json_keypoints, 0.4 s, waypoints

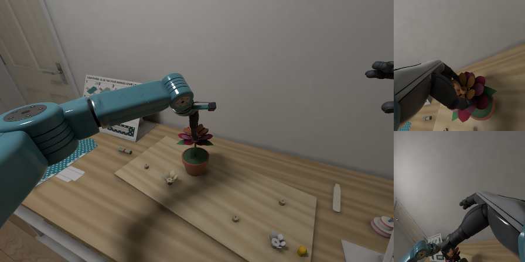R 502 -211 457, 26 97 -3, 94 -24 23, 96, tips 15 -12 123, 21 106 124, 4 106 125. L 686 143 203, 5 -12 -99, -98 -17 -3, 34, tips 15 -13 124, 15 -80 125, 6 -44 73. Base. Camera 168 20 550, 82 19 -54, 22 -97 0
{"right": {"points": [471.3, -326.5, 460.2, 447.7, -196.4, 443.4, 556.8, -224.8, 470.4], "thumb": [15.0, -11.9, 123.1], "index": [21.2, 105.6, 124.3], "middle": [4.0, 106.2, 125.3]}, "left": {"points": [679.6, 157.6, 322.4, 659.3, 138.3, 202.7, 712.1, 147.6, 204.2], "thumb": [15.0, -13.1, 124.4], "index": [14.6, -79.7, 125.4], "middle": [6.1, -43.7, 72.8]}, "base": [0.0, 0.0, 0.000]}

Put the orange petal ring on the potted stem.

{"right": {"points": [471.5, -326.4, 460.0, 447.8, -196.4, 443.3, 557.0, -224.7, 470.2]}, "left": {"points": [679.6, 157.6, 323.9, 656.8, 138.0, 204.1, 714.4, 148.1, 205.8], "thumb": [15.0, -8.1, 124.3], "index": [14.7, -84.7, 125.4], "middle": [6.1, -43.7, 72.9]}, "base": [0.0, 0.1, 0.000]}
